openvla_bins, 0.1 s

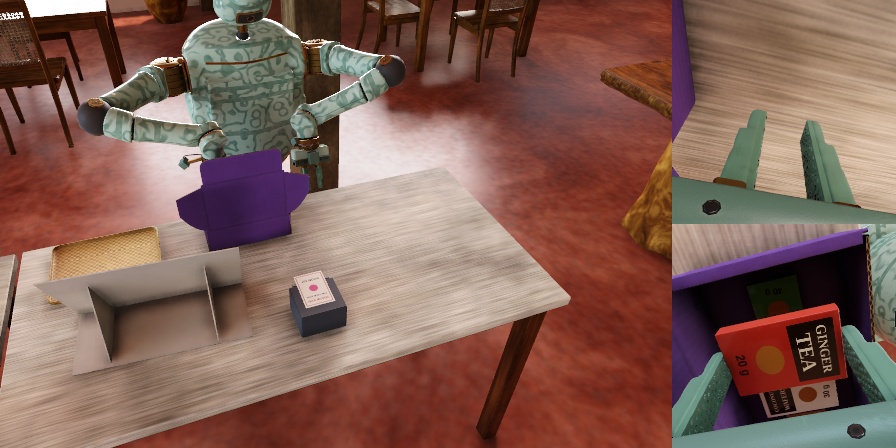R -344 -75 1509, -1 77 64, -34 -60 72, 83. L -69 -123 1602, 11 94 33, 94 -21 28, 28. Base. Camera 1020, 1 -77 -63

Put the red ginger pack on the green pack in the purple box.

129 128 128 128 128 128 174 128 128 128 128 128 128 65 128 128 128
